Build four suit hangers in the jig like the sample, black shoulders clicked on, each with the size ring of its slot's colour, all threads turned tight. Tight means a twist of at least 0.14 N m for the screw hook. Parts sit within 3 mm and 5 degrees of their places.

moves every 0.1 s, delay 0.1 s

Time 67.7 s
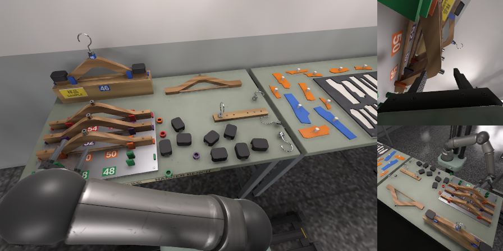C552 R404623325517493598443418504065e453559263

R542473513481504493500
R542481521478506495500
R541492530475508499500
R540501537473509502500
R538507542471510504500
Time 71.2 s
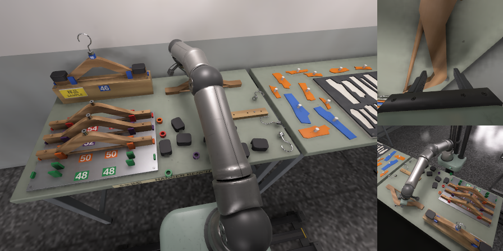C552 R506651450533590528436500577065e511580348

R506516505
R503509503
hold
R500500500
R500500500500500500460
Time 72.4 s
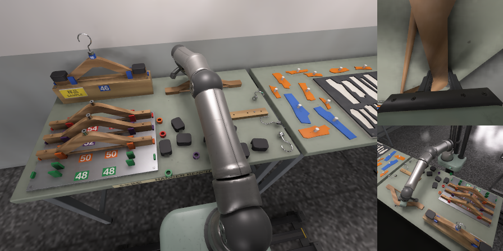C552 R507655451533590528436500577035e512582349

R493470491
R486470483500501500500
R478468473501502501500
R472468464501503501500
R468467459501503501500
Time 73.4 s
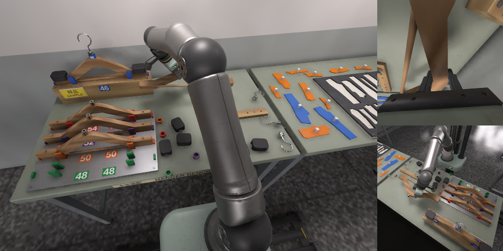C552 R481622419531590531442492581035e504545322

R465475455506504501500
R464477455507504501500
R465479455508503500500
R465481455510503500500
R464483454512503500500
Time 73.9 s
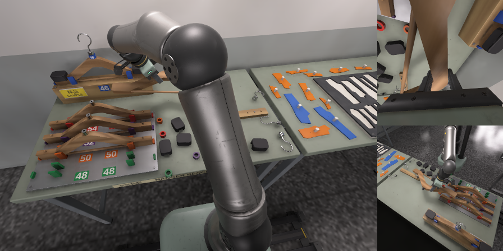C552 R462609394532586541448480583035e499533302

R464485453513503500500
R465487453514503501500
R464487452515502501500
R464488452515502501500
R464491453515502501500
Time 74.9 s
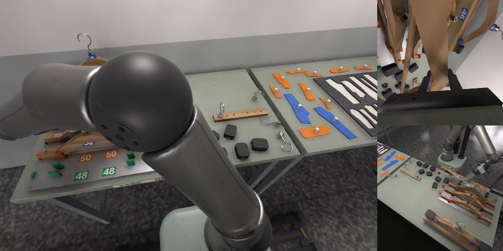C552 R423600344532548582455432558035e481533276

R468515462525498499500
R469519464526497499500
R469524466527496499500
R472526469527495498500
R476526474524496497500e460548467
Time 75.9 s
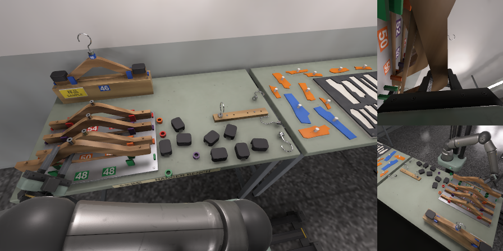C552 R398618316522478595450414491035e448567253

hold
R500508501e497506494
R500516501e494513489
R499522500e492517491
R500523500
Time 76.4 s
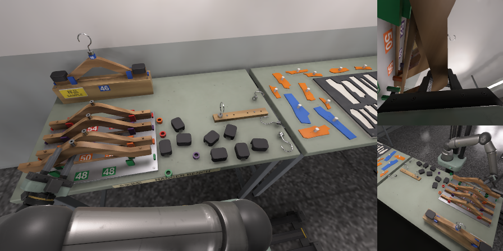C552 R398624316522478595450414491035e446572249

R500521500
R500518500
R500511500
hold
hold
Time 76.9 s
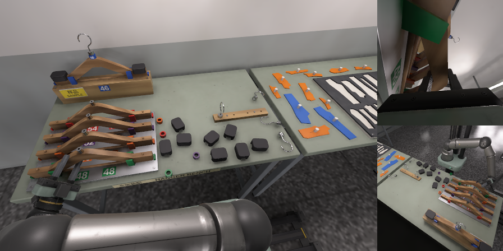C552 R398633316522478595450414491035e444577249

R500500500500500500520
hold
hold
hold
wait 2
R498500490
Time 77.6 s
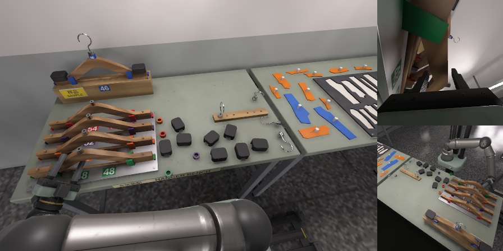C552 R398633316522478595450414491055e444577249

R497500480
R499498475497500500500e504496484
R504495477494501500491e509488481
R515490483489501501500e516471489
R525486491484501502500
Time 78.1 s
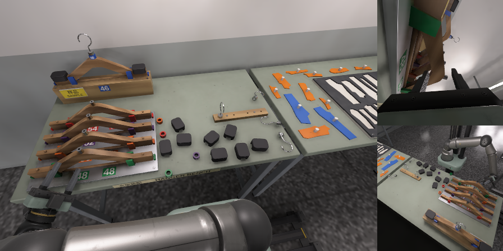C552 R399631306522484596450413497046e448571242

R535480496478501504500
R542478500473502504500
R545480510471503505500
R544483521470503505500
R542486530469503505500
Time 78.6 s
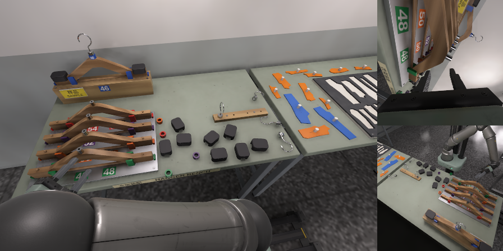C552 R420621307524530592457418538046e474538255

R541488536468503506500
R538492539470503506500
R537494539471502506500
R533500539473502506500
R530506540476501506500
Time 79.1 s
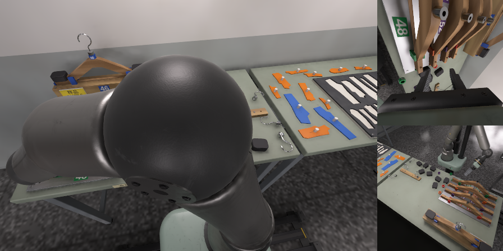C552 R441616327521577560467448579046e503523269

R526514541479500505500
R524519542481499505500
R520525543482498505500
R518530544484498506500
R517534544486498506500
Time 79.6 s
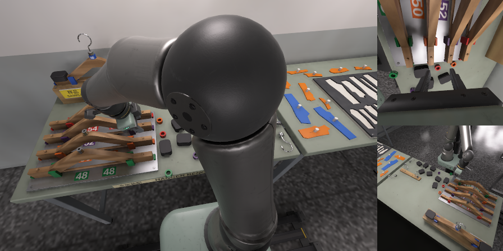C552 R454627350512596526470478593046e503525283

R516535543487497506500
R514534541488497505500e490521545
R513530537489498505500e493523543
R510522528492498504500
R507515518495498503500
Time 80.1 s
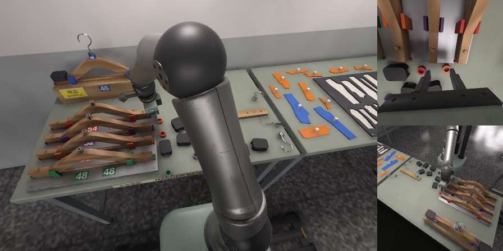C552 R463644372502600503468498595046e499536306

R503507508
R501502503499500500500
hold
hold
R500509499
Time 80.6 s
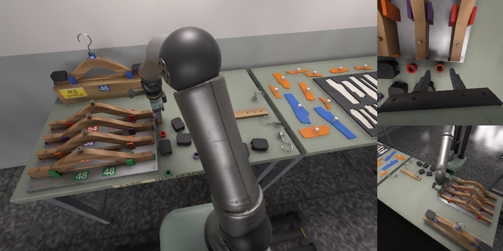C552 R464647376500600500467500594046e499538309

R500518498
R500522499
R500518499
R500511500
hold
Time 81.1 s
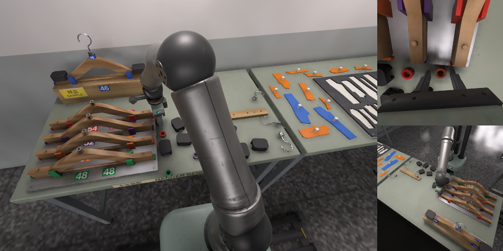C552 R464656375500600500467501594046e497541313

hold
R499500500500500500460
R500500500500500500460
R500500500500500500461
hold
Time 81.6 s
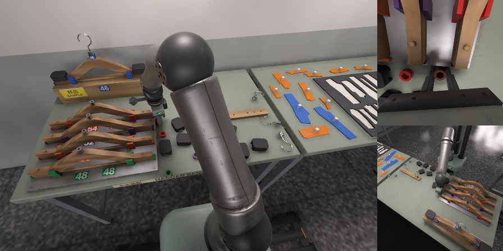C552 R464656375500600500467500594027e497541313

hold
hold
R499489500
R498476498
R492462493500499501500
R485454488499498501500
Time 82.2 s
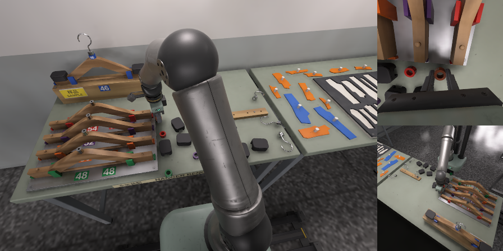C552 R462646374500600500466500594027e499537308

R479447484499497500500
R476445483499497500500
R475445482498497500500
R476446482498497500500
R475445481498497501500
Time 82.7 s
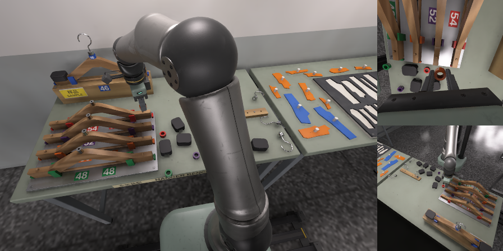C552 R449616365499600498461502592027e502530297

R475446481498497501500
R474455481498496502500
R472467481499496502500e493499492
R468483479498496504500e490501494
R463498478498496506500
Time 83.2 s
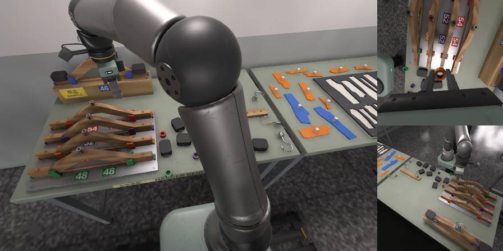C552 R434595354495600495455503589027e500529293

R459514477498496508500
R456525474497495509500
R457530474496492509500
R461528475495490509500
R472522480495490508500
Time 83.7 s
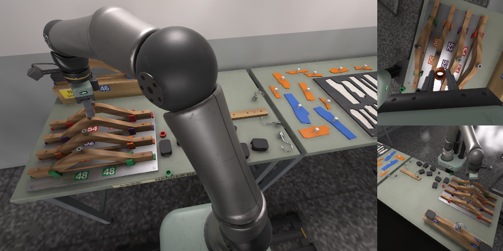C552 R412607340481597487443500582027e493532294

R483515486496492506500
R492507493498496503500
hold
hold
hold
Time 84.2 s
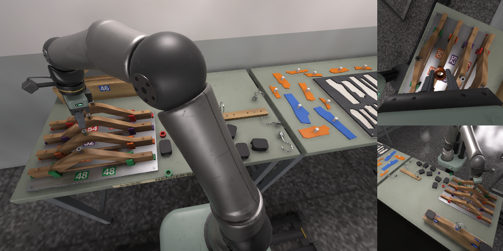C552 R407611336477596482437500578027e492534296

R501508500
R502514500
R501515500
R500512500
R499509499
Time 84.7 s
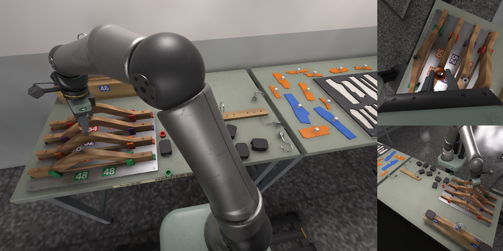C552 R407617336477596482437500578027e491535297

R498506498
R496503496
R495502496501500499500
R496502497505500494500
R499504499509500489500
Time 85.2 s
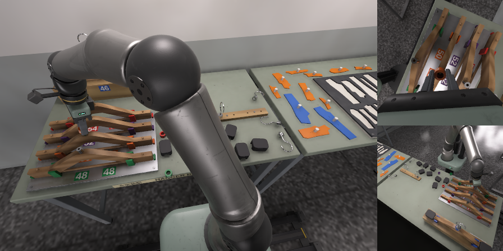C552 R405619335481597485437500578027e489535296

R500506500512500486500
R501508502511500486500
R501508502507500491500
R502507501503500496500
R502504501
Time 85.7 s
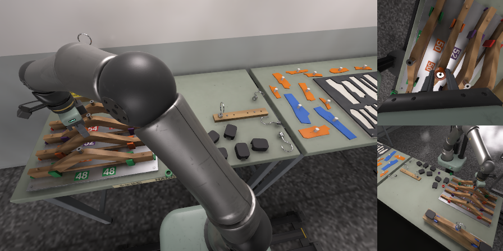C552 R406623335500600500437500578027e481538292

hold
R500500500
hold
R500500500500500500515
hold
hold
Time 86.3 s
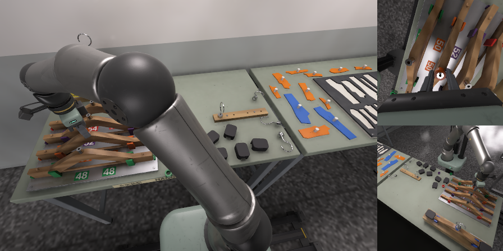C552 R406623335500600500437500578042e481538292

hold
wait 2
R501490500
R503480500500502500500
R511480501500506500500
R520486503500510500526
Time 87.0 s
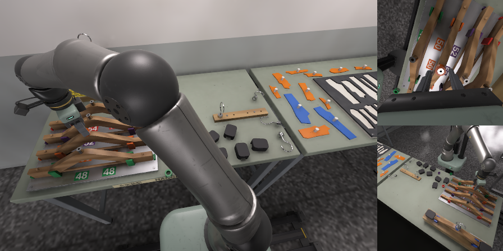C552 R408617335500600500441500580042e484536291

R534491505499516501500
R545496506499523501500
R554500508498528501500
R559503508498531501500
R562507510498534500500
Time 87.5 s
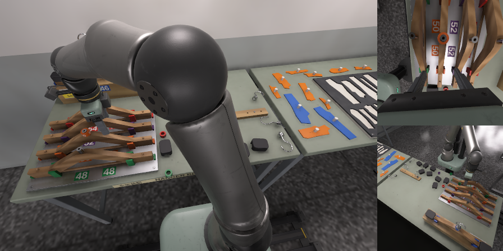C552 R433616339497600498481501598068e500527285

R562511510499535499500
R561515510499534499500
R561517511499534499500
R560518512499535498500
R560518511499535498500
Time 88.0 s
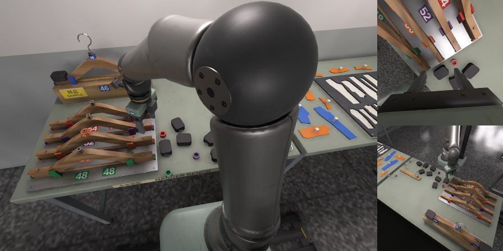C552 R467624345497600498546503589068e514522280

R561517510499535498500
R560517511499534499500
R560517511500534499500e506499501
R561517511500534498500e504500504
R561517510500533498500e504502508
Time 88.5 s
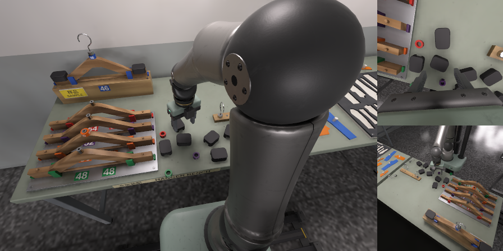C552 R500633351498600499591503541068e519521281

R562517511500533499500
R560516510500532499500
R560516510500531498500
R556514509500528498500
R549511508501524499500
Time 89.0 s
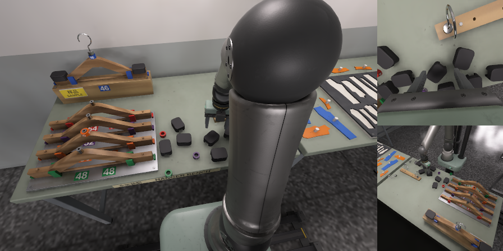C552 R533642356499600499598501483068e520523290

R537509506501518499500
R526506504500512499500
R512503502500506499500
R504501501
hold
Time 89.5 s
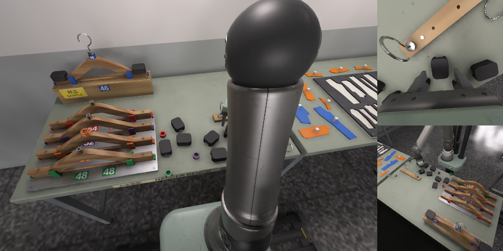C552 R545645358500600500593500463068e521525296

R500500500500500500500
R499501500
R499510500
R500520500
R500524500
R500522499
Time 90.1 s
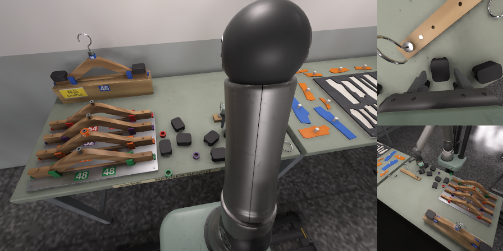C552 R545651358500600500593500463068e520528301

R500513500
hold
hold
R500500500500500500460
R500500500500500500460
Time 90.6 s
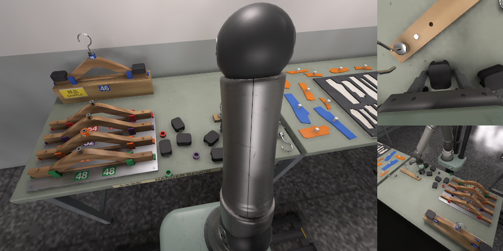C552 R545655358500600500593500463068e520529304

R500500500500500500460
R500500500500500500490
R500500500500500500490
R500500500500500500490
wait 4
R499489500
R496478499
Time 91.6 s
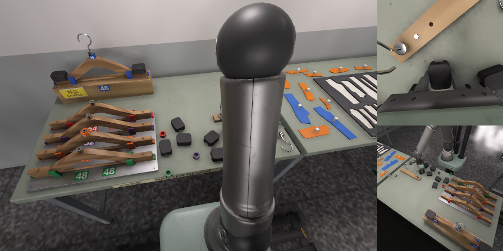C552 R545654358500600500593500463047e520528302

R488472499500502500500
R478472499500505500500
R464472497500509500500
R452472496500511500500
R446471496500512500500
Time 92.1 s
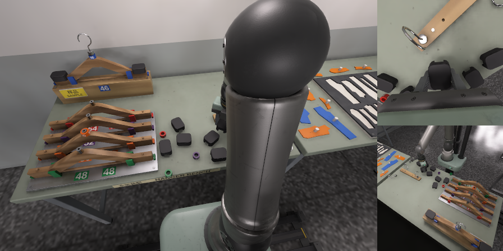C552 R530638357500600500588500452047e519522287

R444471495500514500500
R444474492499515501500
R443479489499515501500
R443486484499516501500
R443493478499517501500
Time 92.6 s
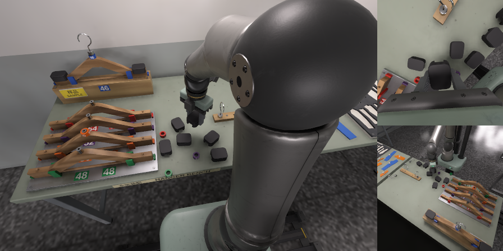C552 R499626352500600499571500430047e520520277

R444500473499518500500
R445505470499520500500
R447511468499521500500e483502495
R450516468500521500500e479503495
R453519469501521500500
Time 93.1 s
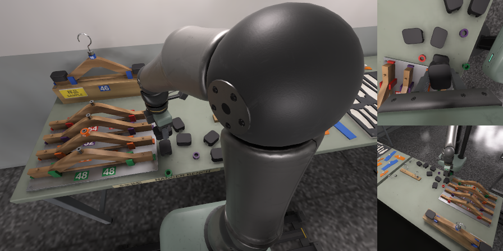C552 R469629335500600499541499409047e512521274

R460520471501520500500
R471516478501516500500
R481511485501510501500
R490505493500505501500
R497501498
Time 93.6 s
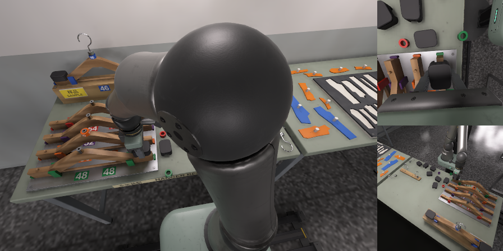C552 R454637325500600500517500401047e504523273

hold
hold
R501508500
R501517500
R501521500
R500520500
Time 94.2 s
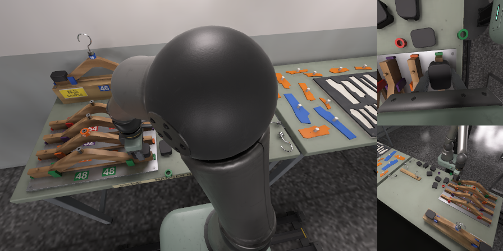C552 R455642325500600500517500401047e500524274

R500518500
R500516500
R501513500
hold
hold
R501508500
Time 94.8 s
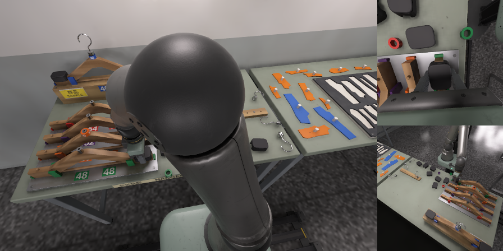C552 R454646325500600500517500401047e497525276

R501502500
R501497500
R501492500
hold
R500496500
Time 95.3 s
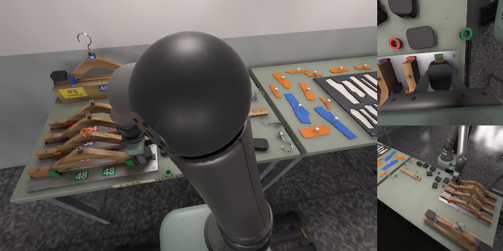C552 R455644325501600500517500401047e499525274

hold
hold
hold
R500503500
R500507500
R500507500
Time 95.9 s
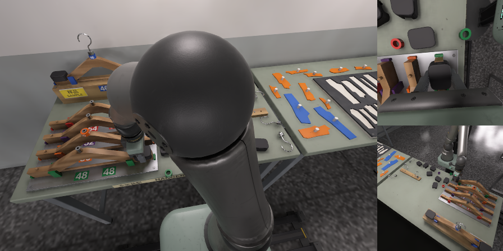C552 R455645325501600500517500401047e498525275

hold
hold
R500500500500500500512
hold
hold
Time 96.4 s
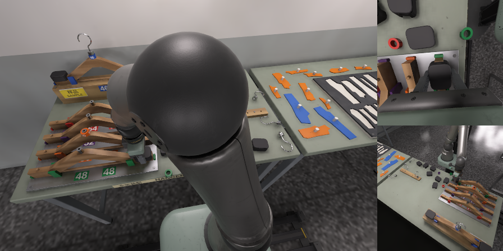C552 R455646325500600500517500401059e498525275

hold
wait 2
R500490501
R501480501
R507478502
R513483504500501499509
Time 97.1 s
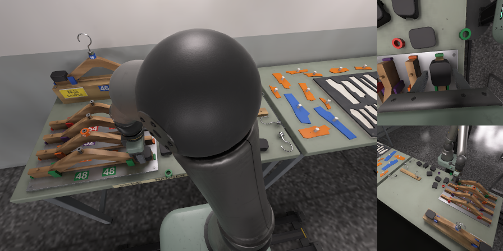C552 R455640325500600500517500401059e503523273

R523491508
R533498511500501500500
R544503515500502500500
R552505518
R557506519500502499500
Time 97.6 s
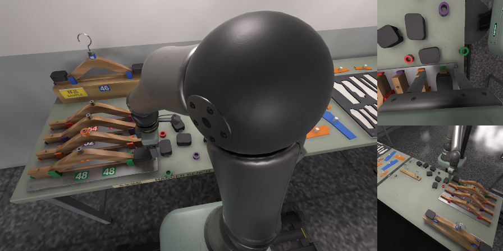C552 R473638331500600500515500401068e513521274

R558506519500503499500
R558506518500503499500
R559505516500503499500
R559504514501504499500
R560503511501505499500
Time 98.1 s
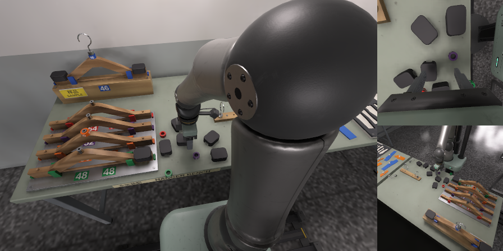C552 R505641340501600500509500400068e520520277

R560502508500505499500
R561502505500506498500e503500507
R561503503500505499500e502501509
R560504501500504499500
R561504498500504500500
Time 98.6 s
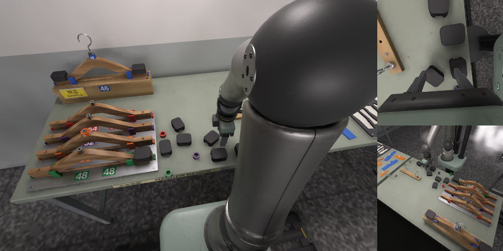C552 R538642344502600500500500400068e523521281

R560504496500503501500
R557504496500502501500
R551504496500502500500
R539503497500502500500
R526502498
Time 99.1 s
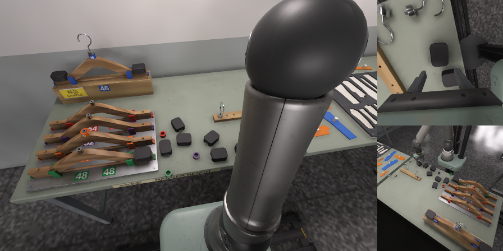C552 R569644342500600500494500400068e527523292

R512501499
R504500500
hold
hold
R500511499
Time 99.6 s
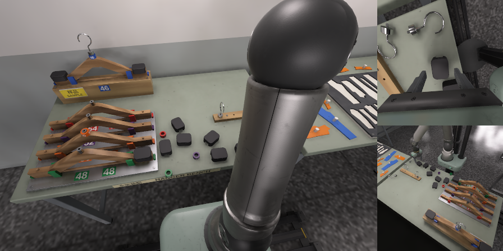C552 R574645341500600500494500400068e528524294

R500521499
R500524500
R499522500
R499513500
R500504500
